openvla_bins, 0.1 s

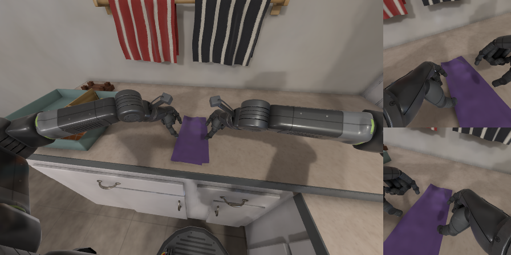R 65 9 524, -48 59 65, 12 -68 72, 44, tips 15 7 124, 15 86 126, 6 44 75, -10 40 66, -21 39 59. L -57 0 535, 44 69 58, -13 68 -72, 44, tips 15 -6 125, 15 -87 126, 6 -44 75, -10 -40 66, -21 -39 59. Base. Head 8 42. Camera 429, 0 -72 -69

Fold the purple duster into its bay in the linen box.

128 128 128 128 128 128 116 128 128 128 128 128 128 128 128 128 128 128 128 128 128 128 128 128 128 128 128 128 116 128 128 128 128 128 128 128 128 128 128 128 128 128 128 128 128 128 128 128 128
